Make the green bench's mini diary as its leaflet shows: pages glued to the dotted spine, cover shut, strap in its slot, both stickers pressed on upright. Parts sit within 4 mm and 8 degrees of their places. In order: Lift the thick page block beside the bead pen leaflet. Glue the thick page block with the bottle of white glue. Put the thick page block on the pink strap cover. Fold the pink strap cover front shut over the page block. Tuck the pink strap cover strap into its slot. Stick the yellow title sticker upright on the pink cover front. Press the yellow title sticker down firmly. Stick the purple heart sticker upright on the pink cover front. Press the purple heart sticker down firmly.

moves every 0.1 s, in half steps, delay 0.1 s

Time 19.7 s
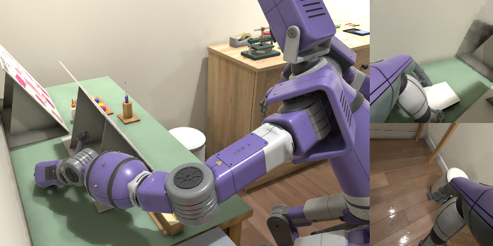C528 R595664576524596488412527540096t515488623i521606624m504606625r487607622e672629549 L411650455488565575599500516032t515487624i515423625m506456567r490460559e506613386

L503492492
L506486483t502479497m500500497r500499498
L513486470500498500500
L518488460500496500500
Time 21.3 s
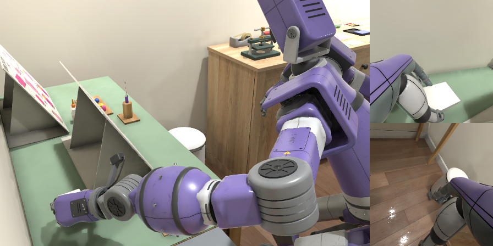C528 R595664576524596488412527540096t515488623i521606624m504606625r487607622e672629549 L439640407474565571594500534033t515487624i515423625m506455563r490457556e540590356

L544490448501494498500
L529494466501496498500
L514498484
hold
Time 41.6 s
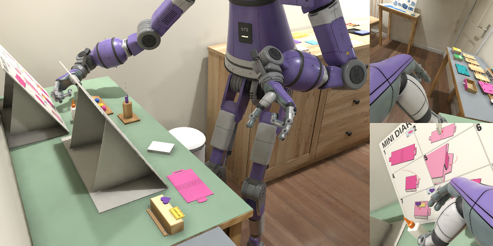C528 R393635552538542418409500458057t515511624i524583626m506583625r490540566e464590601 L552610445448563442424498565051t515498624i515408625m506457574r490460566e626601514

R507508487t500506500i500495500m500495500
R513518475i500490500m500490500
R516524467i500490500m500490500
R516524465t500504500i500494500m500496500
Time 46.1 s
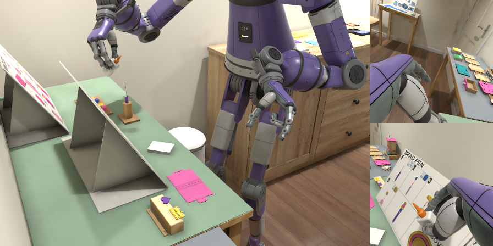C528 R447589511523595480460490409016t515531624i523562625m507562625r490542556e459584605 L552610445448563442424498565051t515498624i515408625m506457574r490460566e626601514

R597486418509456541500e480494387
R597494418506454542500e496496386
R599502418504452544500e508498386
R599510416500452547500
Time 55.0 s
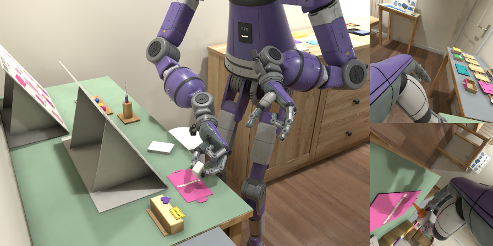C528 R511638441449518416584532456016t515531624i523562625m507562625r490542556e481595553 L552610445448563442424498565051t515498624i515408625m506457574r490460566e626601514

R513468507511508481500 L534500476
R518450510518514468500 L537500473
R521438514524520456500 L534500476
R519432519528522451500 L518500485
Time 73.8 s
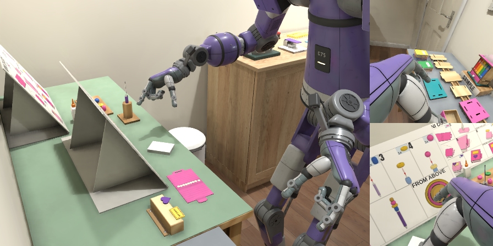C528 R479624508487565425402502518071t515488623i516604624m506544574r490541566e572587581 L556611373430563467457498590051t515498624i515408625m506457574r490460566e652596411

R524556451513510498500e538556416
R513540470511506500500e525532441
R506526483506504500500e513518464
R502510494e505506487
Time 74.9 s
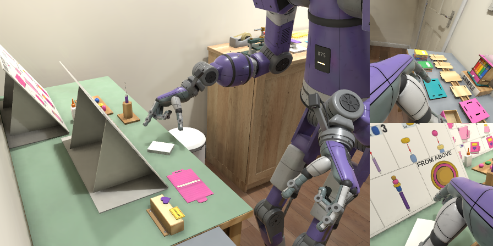C528 R483636498483572433403500525071t515488623i516604624m506544574r490541566e581601560 L556611373430563467457498590051t515498624i515408625m506457574r490460566e652596411

hold
hold
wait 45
R500514494
R500530487
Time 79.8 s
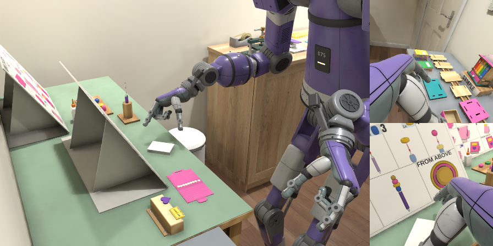C528 R483637498483572433403500525071t515488623i516604624m506544574r490541566e581601560 L556611373430563467457498590051t515498624i515408625m506457574r490460566e652596411

R500540483
R500542483500502500500
R498538487
R499532491
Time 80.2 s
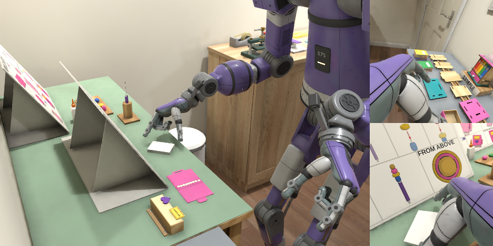C528 R483645495482572432403500525071t515488623i516604624m506544574r490541566e581603556 L556611373430563467457498590051t515498624i515408625m506457574r490460566e652596411

R501526496
R500520500
R500512500
hold
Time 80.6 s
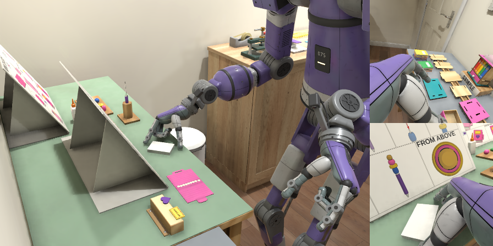C528 R483651494482572433403500526071t515488623i516604624m506544574r490541566e581604554 L556611373430563467457498590051t515498624i515408625m506457574r490460566e652596411

hold
Rt500508502i500497501
Rt500510501i500495501
Rt500509501
Rt499506500i499496500
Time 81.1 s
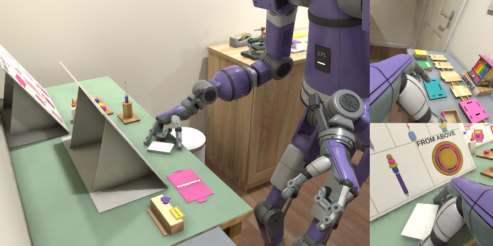C528 R483651494482572433403500526064t515494624i516601625m506544574r490541566e581604554 L556611373430563467457498590051t515498624i515408625m506457574r490460566e652596411

Rt499507500i499500499
Rt499507500
Rt499507500
Rt499507500i500504498
Rt499507500i500504498
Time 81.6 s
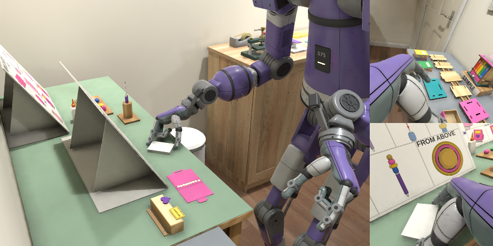C528 R483650494482572432403500526051t516502624i515593627m506544574r490541566e581604554 L556611373430563467457498590051t515498624i515408625m506457574r490460566e652596411

Rt499503500i500508498
Rt499509500i500499500m500500499r500500499
Rt499517500i500490502m500500497r500500497
Rt500522499i501482502
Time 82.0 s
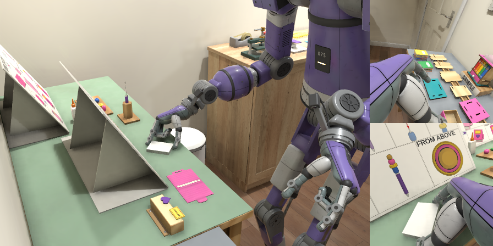C528 R483650494482572433403500526047t516507624i515595627m506544574r490541566e581604554 L556611373430563467457498590051t515498624i515408625m506457574r490460566e652596411

Rm500500497r500500497
R500502500t500520498m500500497r500500497
Ri500484501m500500497
Rm500500497r500500497
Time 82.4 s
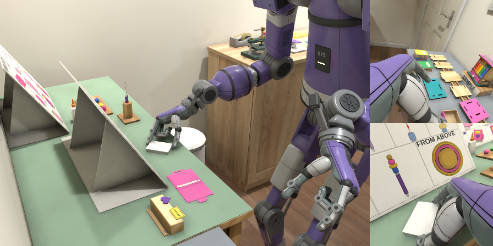C528 R483650494482572433403500526044t517509625i516593627m506544570r490541562e581604554 L556611373430563467457498590051t515498624i515408625m506457574r490460566e652596411

Ri500483501m500500497
Rm500500497r500501497
hold
Rm500500497r500501498
hold
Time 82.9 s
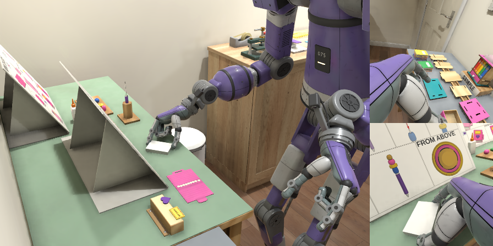C528 R483650494482572433403500526044t517510624i516594627m506544566r490542558e581604554 L556611373430563467457498590051t515498624i515408625m506457574r490460566e652596411

Rm500501498r500501498
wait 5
Rt500509499i500491501
Rt501500500i500499500
Rt500499500i500501500
Rt500499500i500502500
Rt500499500i500502500
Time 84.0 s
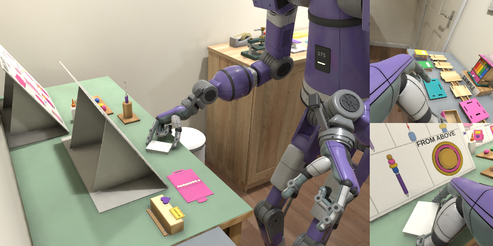C528 R483651494482572433403500526047t517508624i516596627m506545563r490543556e581604554 L556611373430563467457498590051t515498624i515408625m506457574r490460566e652596411

Rt499498500i500502500
Rt499496500i500502499
hold
Rt499496500
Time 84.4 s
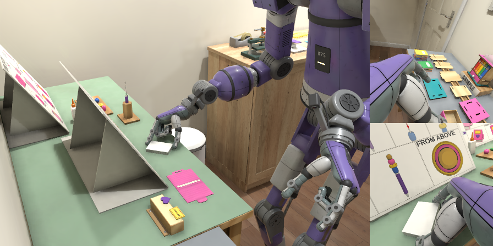C528 R483651494482572433403500526050t517506624i516596627m506545563r490543556e581604554 L556611373430563467457498590051t515498624i515408625m506457574r490460566e652596411

Ri500504499
Ri500505499
Rt499499500
Ri500501500
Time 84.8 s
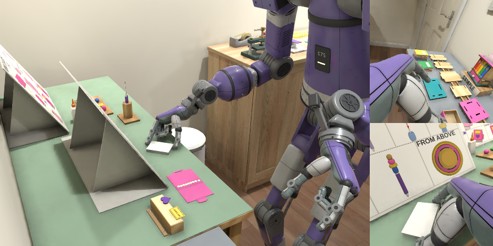C528 R483651494482572433403500526053t517504625i516599626m506545563r490543556e581604554 L556611373430563467457498590051t515498624i515408625m506457574r490460566e652596411

Ri500497501
Rt499500500i500496501
Rt497504500i499499499m500499511r500498511
hold
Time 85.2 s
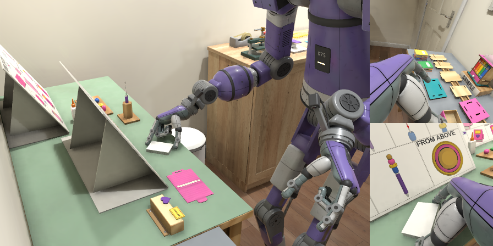C528 R483651494482572433403500526052t517504625i516596627m506545563r490542556e581604554 L556611373430563467457498590051t515498624i515408625m506457574r490460566e652596411

Rt498505500i499499499
Ri500496500m500500503
Rt498504500i500495500
Rt498504500i500495500
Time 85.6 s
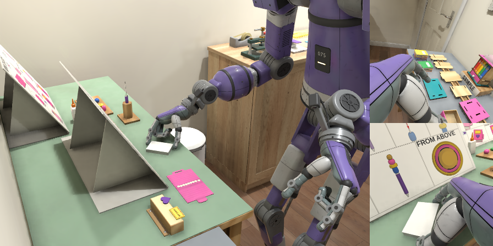C528 R483650494482572432403500526047t517506625i515594625m506544574r490541566e581604554 L556611373430563467457498590051t515498624i515408625m506457574r490460566e652596411

Rt499500500i499500500
Rt499507500i500493501m500500499r500500499
Rt499515499i500485501m500500497r500500497
Rt500522498i501478500
Rm500500497r500500497
Rt500521498i501478500m500500497r500500497
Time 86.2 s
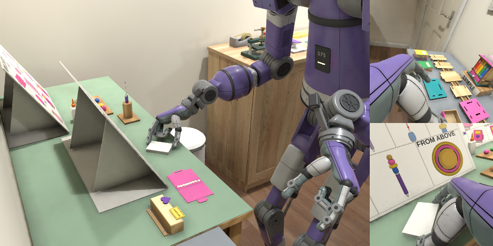C528 R483650494482572433403500526044t517508624i515592626m506544571r490541563e581604554 L556611373430563467457498590051t515498624i515408625m506457574r490460566e652596411

Rm500500497
Rm500500497r500500497
hold
R497496501504496499500m500500497r500501497
R493484502512490502500
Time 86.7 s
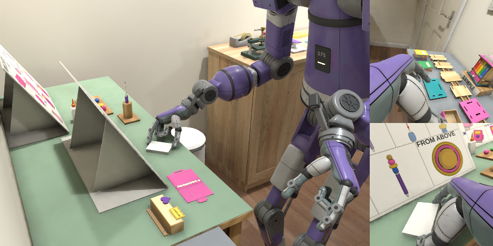C528 R483650494482572433403500526044t517508624i515592626m506544568r490541560e581604554 L556611373430563467457498590051t515498624i515408625m506457574r490460566e652596411

R485468501522480504500m500500497r500501497
R482454502532470505500
R485446495542464508500m500501498r500501498
R491446482547462510500
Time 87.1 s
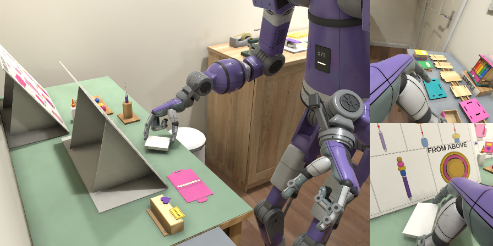C528 R480644495489582443401494511044t516509624i515592626m506544564r490542557e573601561 L556611373430563467457498590051t515498624i515408625m506457574r490460566e652596411

R501450466550462514500
R514460454550464514500
R524472443550468514500
R532482433552472516500
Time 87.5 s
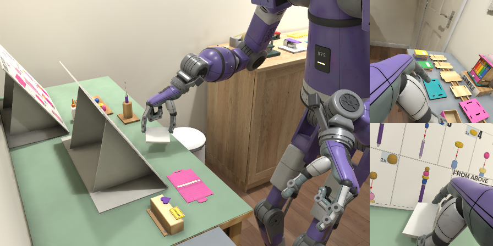C528 R481634489493597475403487479045t516509624i515592626m506545563r490543556e558599563 L556611373430563467457498590051t515498624i515408625m506457574r490460566e652596411

R538490422555474517500
R544498416557478518500
R549504409557484518500e473522384
R557510399557488518500e481518366
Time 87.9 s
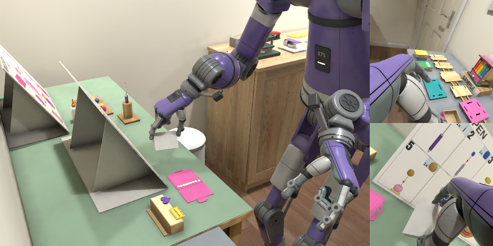C528 R488632475481597514411489455045t516509624i515592626m506545563r490543556e549604546 L556611373430563467456498590051t515498624i515408625m506457574r490460566e652596411

R555516398555494517500e495510356
R550520401551502518500e505498353
R536514422539508516500
R524512445528508510500
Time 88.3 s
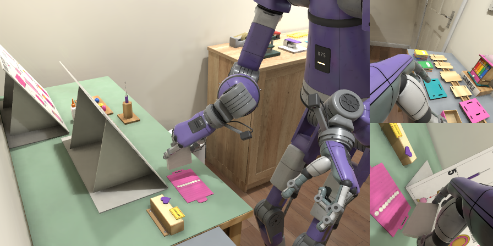C528 R499635454468579552414498449045t516509624i515592626m506545563r490543556e547606515 L556611373430563467456498590051t515498624i515408625m506457574r490460566e652596411

R513508469515504505500t502521498m500500499e497486448
R504504489506502502500
R500502500500500500500
hold
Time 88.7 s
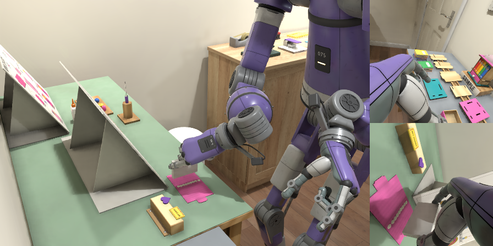C528 R502636447466569564412500453045t516508624i515592626m506545563r490543556e547603502 L556611373430563467457498590051t515498624i515408625m506457574r490460566e652596411

hold
R499510504
R500520506503502499500
R502522507504502499500
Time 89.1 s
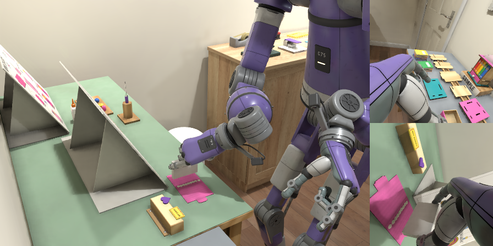C528 R502637447466570563412500453045t516508624i515592626m506545562r490543556e548603503 L556611373430563467457498590051t515498624i515408625m506457574r490460566e652596411

R501520504
R501514503
R500508500
hold
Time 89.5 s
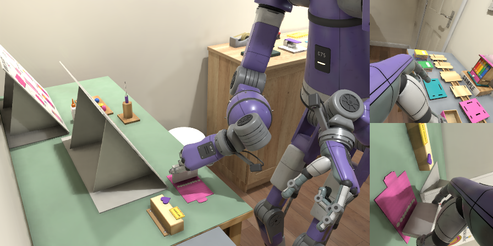C528 R503641448467568565412501453045t516508624i515592626m506545562r490543556e549603503 L556611373430563467457498590051t515498624i515408625m506457574r490460566e652596411

hold
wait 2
R500502500
R500504500
R500504500
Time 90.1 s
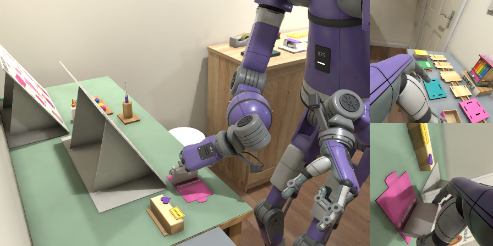C528 R503642448466568565412501453045t516508624i515592626m506545562r490543556e549603503 L556611373430563467457498590051t515498624i515408625m506457574r490460566e652596411

R502506501
hold
hold
R500498500
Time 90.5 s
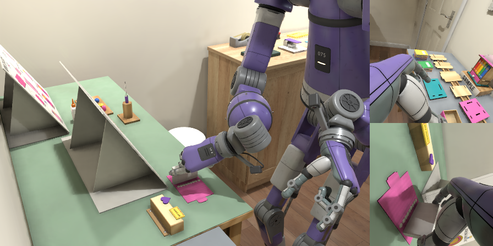C528 R503642448466568565412501453044t515509624i514592626m506545562r490543556e549603503 L556611373430563467457498590051t515498624i515408625m506457574r490460566e652596411

R501492498
R506492489e493494489
R511494481e492490480
R512496477502502501500e494490475
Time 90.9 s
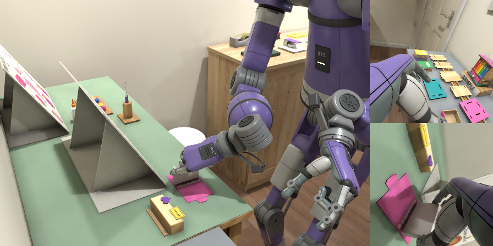C528 R504641446466568565412501453045t516508624i515592626m506545562r490543556e548603502 L556610373430563467457498590051t515498624i515408625m506457574r490460566e652596411

R512498479e495490477
R507502487e494492487
R501504496e491494497
hold
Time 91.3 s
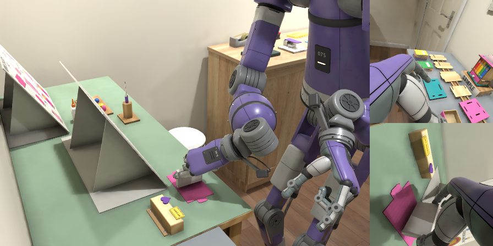C528 R506641443467568566411501454045t517508624i515592626m506545562r490543556e547601497 L556610373430563467457498590051t515498624i515408625m506457574r490460566e652596411

hold
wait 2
R500502500
Re492498499
R503502499
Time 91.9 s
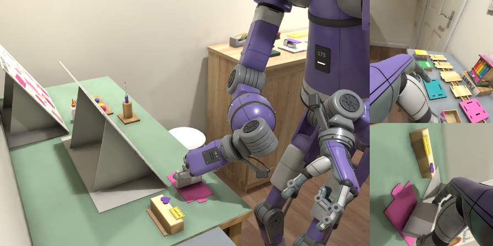C528 R505641443467568566411501454045t517508624i515592626m506545562r490543556e546600497 L556611373430563467457498590051t515498624i515408625m506457574r490460566e652596411

hold
R500498500
hold
hold
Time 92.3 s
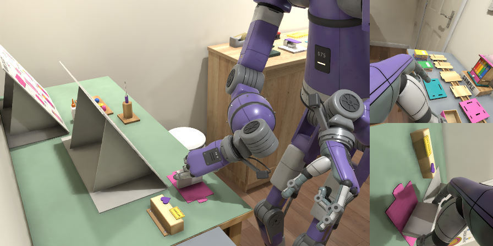C528 R506641443467568566411501454045t517508624i515592626m506545562r490543556e545600497 L556611373430563467457498590051t515498624i515408625m506457574r490460566e652596411

R498500499
Re489494500
hold
hold
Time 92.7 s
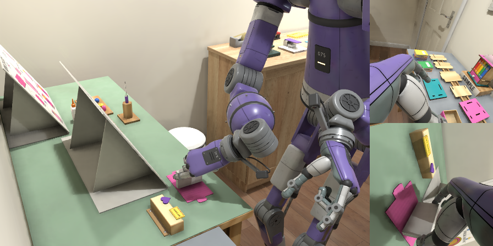C528 R505641443467568566411501454045t517508624i515592626m506545562r490543556e544600497 L556610373430563467457498590051t515498624i515408625m506457574r490460566e652596411

hold
hold
R500504500 L497500503495510502500t500497500i500502500
R500506500e490496499 L495498507489520502500t500491500i500508500
R500506500e485494499 L492500512480532503500t500488500i501512500
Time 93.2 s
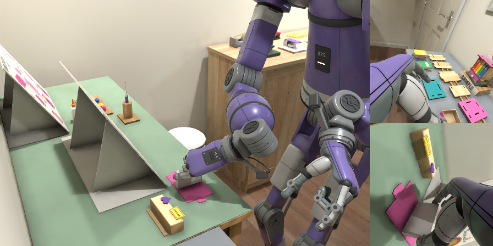C528 R505642443467568566411501454045t516508624i515592626m506545562r490543556e544600497 L555610373428562468459499591050t515498624i515409625m506457574r490460566e653595410

Re489496500 L483502517472544507500t500488500i501512500
L476508526469552508500t500489500i500512500
L471512534468554508500t500491500i500505500
L467516539468554508500t500498500i500505500
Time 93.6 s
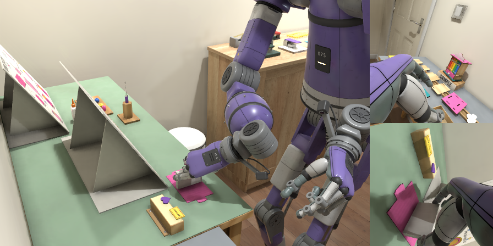C528 R505642443467568566411501454045t515509624i514592626m506545562r490543556e542599497 L551611377418554481488517598029t515484624i515423625m506457574r490460566e662586405

R499502502499500497500 L465518541468554508500t500498500i500503500
R496500505489500494500 L463520540468556508500t500500499
R494496511479500488500 L459522543468556508500t500492499i500509499m500500498r500500499
R491492520468500482500 L459524545468554508500t500499500i500502500m500499500r500500501e471506479
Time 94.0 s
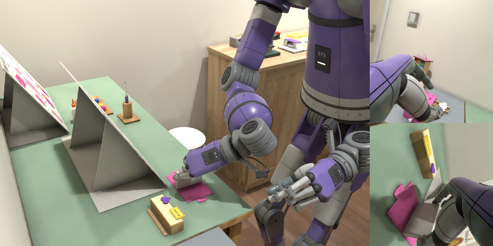C528 R505642443468571563411501454045t516508624i514592626m506545562r490543556e541599498 L544614387412547504525541588023t515480624i515428626m506457574r490460566e664583403

R487490525459500477500 L459526545468554508500t500493499i500508498m500500499r500500499e453492445
R485492524456500476500 L457526544468556506500t500502500i500496500m500500501r500500501
R488498523456500476500 L457526544468556506500m500500501
R488500523456500476500 L458524542468554508500t500504501
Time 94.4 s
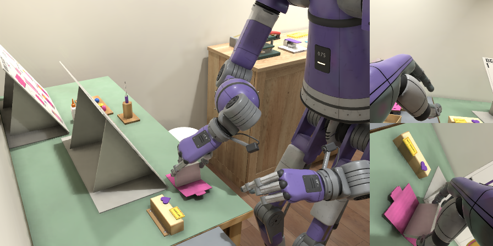C528 R503641446481590540411502454045t516508624i515592626m506545562r490543556e539602514 L535620398416547528554562558015t515475623i515434624m506457573r490460565e654583393

R487504525456500476500 L457526544468556508500t500502501
R487506525456500476500 L459526545466556507500
R488510523456500476500 L459526545466556507500
R488514523456500476500 L459528545468556506500
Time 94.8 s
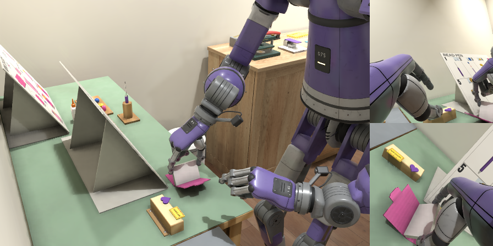C528 R501642451500600503412502453045t516508624i515592626m506545562r490543556e541603536 L525627410431553549565575510021t515479624i516428625m506456574r490460566e630580381

R488518521454500475500 L457528544466558505500
R489518519454500475500 L459528543466556507500
R491520518456500476500 L465528541468554506500
R492524516456500476500 L468528537468552506500
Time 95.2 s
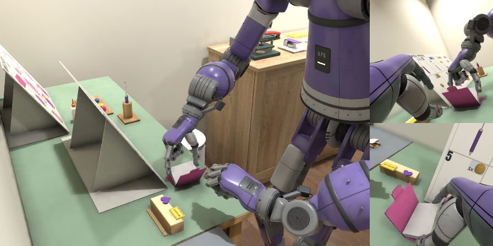C528 R500644453516595473412501452045t516508624i515592626m506545562r490543556e543601548 L518633419448562559557576470021t515479625i516428625m506456574r490460566e613579379

R492524516457502477500 L472524532471546505500
R493520513466502482500 L481518525480534503500
R495516509475500487500 L488512517487524502500
R497510503487500493500 L495506507493512502500
